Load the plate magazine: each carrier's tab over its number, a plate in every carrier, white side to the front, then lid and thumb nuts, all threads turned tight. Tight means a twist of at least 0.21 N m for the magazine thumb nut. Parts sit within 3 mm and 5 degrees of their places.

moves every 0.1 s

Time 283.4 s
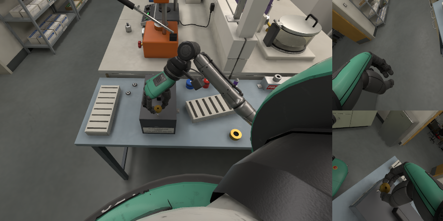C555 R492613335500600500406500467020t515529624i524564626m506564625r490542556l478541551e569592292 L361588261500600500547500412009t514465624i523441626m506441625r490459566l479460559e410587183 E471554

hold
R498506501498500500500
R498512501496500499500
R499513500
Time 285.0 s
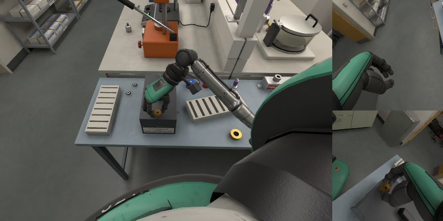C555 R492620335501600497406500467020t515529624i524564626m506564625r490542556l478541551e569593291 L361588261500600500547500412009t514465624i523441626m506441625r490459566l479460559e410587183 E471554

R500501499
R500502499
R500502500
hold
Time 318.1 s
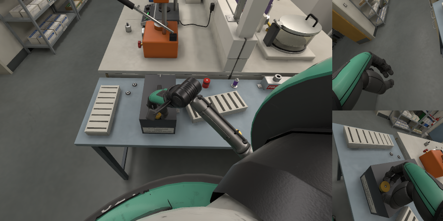C555 R492623334500600500430500571028t511526623i525572625m505566624r490543557l478541552e571599267 L361588261500600500547500412009t514465624i523441626m506441625r490459566l479460559e410587183 E471554

R498500500500463500500t503495501i498508500r500499503l501499504
R500500501499462500500m501502501r500498506
R500499501499462501500i500499500l500500502
R500499500499462501500t501500500i500495500m500497501r500498503e504488530
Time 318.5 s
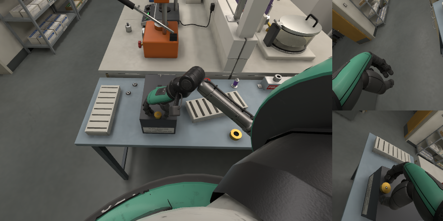C555 R491623334501600500403501526041t514520624i523579625m507574625r490541564l478540556e579593280 L361588261500600500547500412009t514465624i523441626m506441625r490459566l479460559e410587183 E471554

R499499500500463501500i501494500r500500502l500500502
R499499500500465501500
R500499500500471501500i500498500r500500501l501500502
R500499500499479501500
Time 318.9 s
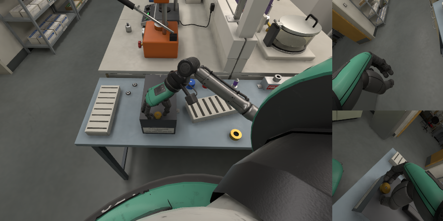C555 R491623334500600501403501477037t515521624i524573625m507573626r490541566l478539558e577589291 L361588261500600500547500412009t514465624i523441626m506441625r490459566l479460559e410587183 E471554

R500500500499489500500
R500500500500496500500l500500501
hold
hold
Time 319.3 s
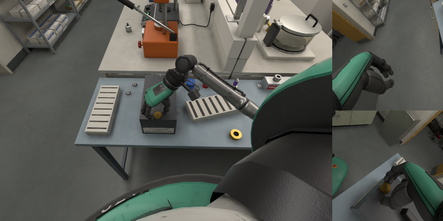C555 R491623334500600500406500467037t515521624i524573625m507573626r490540566l478539559e576588294 L361588261500600500547500412009t514465624i523441626m506441625r490459566l479460559e410587183 E471554

R500499500t500502500i500498500m500496499
Rt500505500i500496500m500494499
Ri500496500m500494500
Rt500504500i500496500m500495500
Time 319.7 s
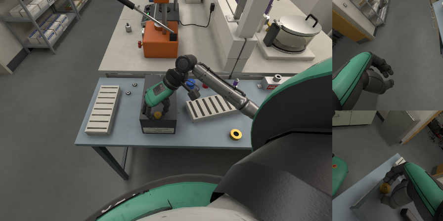C555 R491623334500600500405500467029t515525624i524570625m507568625r490540566l478539559e576588294 L361588261500600500547500412009t514465624i523441626m506441625r490459566l479460559e410587183 E471554

Rt500504500i500496500m500495500
R500500500500501500500t500504500i500496500m500495500
R500499500500505500500t500499500i500496500m500498500
R500499500500510500500i500496500m499500500
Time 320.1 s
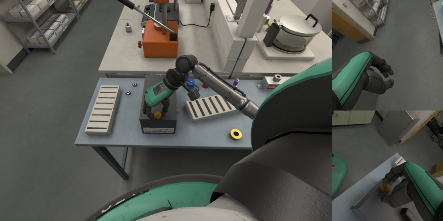C555 R491623334500600500405500470024t515526625i524566625m507564626r490540566l478539559e576588293 L361588261500600500547500412009t514465624i523441626m506441625r490459566l479460559e410587183 E471554

R501499500500516500500t500503499i500500499m500498499
R501499500500521500500t501515496i499495498m500492497r500500499l501500499
R501499500500523500500t502524493i498490497m500488495r500500497l501500497e505507482
R501500500500523499500t503523493m499487495
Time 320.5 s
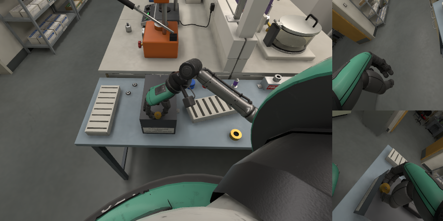C555 R491623334500600500400500497021t513528624i524564625m507564626r490540565l479539558e579590287 L361588261500600500547500412009t514465624i523441626m506441625r490459566l479460559e410587183 E471554

R501500500500523499500r500500497l501500497
R501500501500522500500t507524492i498489497m499485494r500500497l501500498
R501500501500518500500t509527490i498487495m499483492l500500498
R501500501500513500500t511530489i498486495m499482492r500500497l500500498
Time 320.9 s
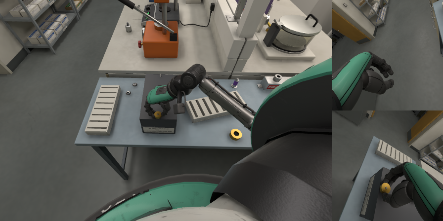C555 R492622334500600499404500527019t509530623i524563625m507564626r490540561l479539555e580592281 L361588261500600500547500412009t514465624i523441626m506441625r490459566l479460559e410587183 E471554

R501500501500507499500l500500498
R501500501500503499500t513530488r500501497l500501498
Rt514530488m498482491l500501498
R501500500
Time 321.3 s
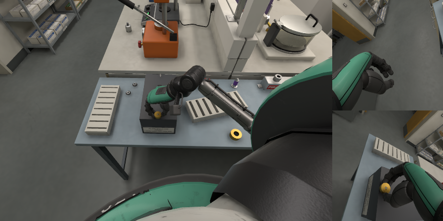C555 R491622334500600499405500532018t509530623i525563625m507564626r490541558l478540552e579593279 L361588261500600500547500412009t514465624i523441626m506441625r490459566l479460559e410587183 E471554

R501500500500501500500t515530488r500501498l500501499
R501500500500506500500
R501500500500511500500t516530488i496486495r500501499l500501499
R501500500500517499500e492507484
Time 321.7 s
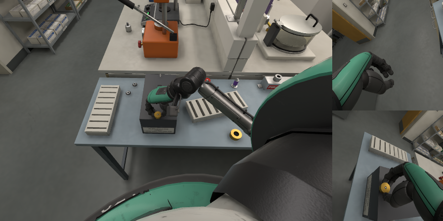C555 R492622334500600500409500542018t509531623i525564625m507563625r490541556l478542551e579593277 L361588261500600500547500412009t514465624i523441626m506441625r490459566l479460559e410587183 E471554

R501500499500521499500t517530487i496485494r499502499
R501500499500523499500
R500501498500523500500
R499500497500523500500t516529487i497482493m499487494
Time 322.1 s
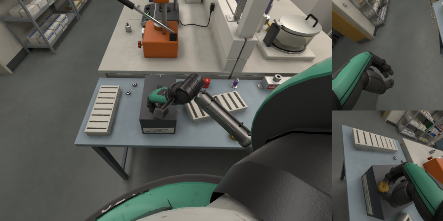C555 R492623335500600500427500569014t511532623i524565625m506557623r490543556l478542551e574597269 L361588261500600500547500412009t514465624i523441626m506441625r490459566l479460559e410587182 E471554

R498500495500522500500
R496500495500518500500t516527488i497480493m499492496
R496499495499513499500
R495499495499507500500i497479492m500500501
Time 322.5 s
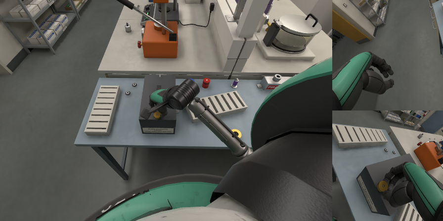C555 R493623335500600500446500584008t512535622i524566625m505551620r490543556l478542551e568600264 L361588261500600500547500412009t514465624i523441626m506441625r490459566l479460559e409587182 E471554

hold
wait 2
R493501495t511519493i497483494
Rt505507498i499494498
Rt500499500i500501500
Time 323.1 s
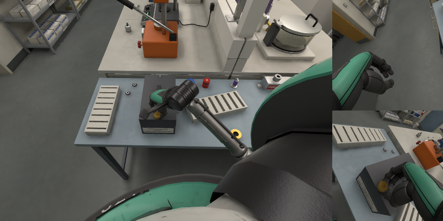C555 R492623335500600500447500585009t510535622i525566625m506552621r490543556l478542551e568600263 L361588261499600500547500412009t514465624i523441626m506441625r490459566l479460559e409587182 E471554

R494501495499497500500t501499500i500502500m500502500
R494501495499491500500t502498500i500502500m500503500
R495501495499483500500t503498500i500502500m500504500
R494500496499473501500t503494501i500505500m500510502r500499501l500499501
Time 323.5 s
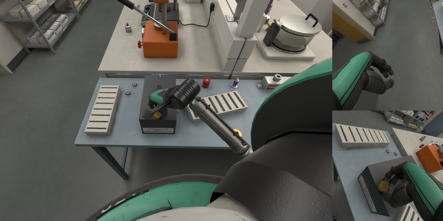C555 R493623335501600500438500578014t511532622i525569625m505553620r490543556l478542551e570599266 L361588261500600500547500412009t514465624i523441626m506441625r490459566l479460559e410587182 E471554

R494500496500466501500t504488501i499509500m501518504r500499502
R494500496500462501500t503490502i499510500m501523505r500498506l501498505
R494499496499461501500m502525505r500499504l501499504e514487532
R497499500500461500500i500503500m501511502r501497504l501499506e508487532
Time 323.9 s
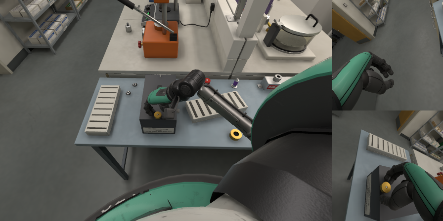C555 R492623334501600500408501539041t514521624i524579625m506575625r490541560l478540555e579593278 L361588261500600500547500412009t514465624i523441626m506441625r490459566l479460559e410587183 E471554

R499499501500462501500i500498500m500499500r501498503
R500499500499463501500i500495500m500494500r500499503l501499504
R500499500499465501500i500494500l500500502
R500499500500471501500r500500502l500500501
